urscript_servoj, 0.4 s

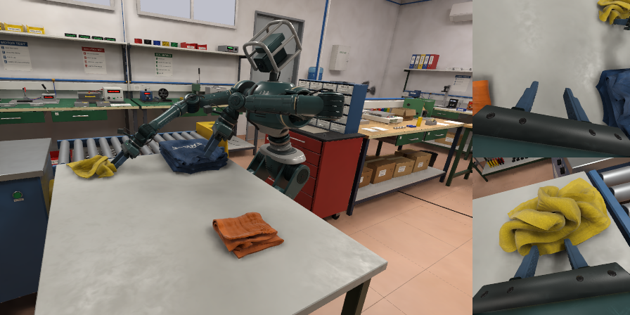R joints 84 10 -122 37 -105 28 52, 765 -170 819, 72 0 -69, 1 -100 2, 50. L joints 114 65 -111 118 -98 61 35, 490 247 980, 47 -17 -87, -35 -94 0, 50. Torso joints 348. Base. Camera 868 1070 1274, -49 -81 -33, -86 50 6
servoj([1.4599, 0.1718, -2.1235, 0.6473, -1.8411, 0.4839, 0.8996]) # right
rq_move(138) # right
servoj([1.9864, 1.1369, -1.9333, 2.0568, -1.7031, 1.0642, 0.6128]) # left
rq_move(138) # left
set_torso([0.348])
set_base([0.000, 0.000, 0.0000])

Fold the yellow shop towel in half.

servoj([1.4475, 0.1624, -2.1188, 0.6193, -1.8250, 0.4891, 0.8762]) # right
rq_move(168) # right
servoj([1.9862, 1.1345, -1.9332, 2.0543, -1.7019, 1.0645, 0.6122]) # left
